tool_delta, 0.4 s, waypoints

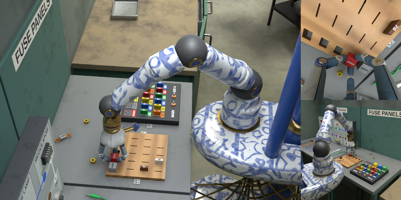R -118 1173 974, 0 100 0, -7 0 -100, 26, tips 0 -20 145, 19 10 146, -19 10 146. Base. Camera 1212, 1 68 74, 100 -1 0

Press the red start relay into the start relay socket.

R500494463499501501485t500512494i482491490m519490490 B500500500
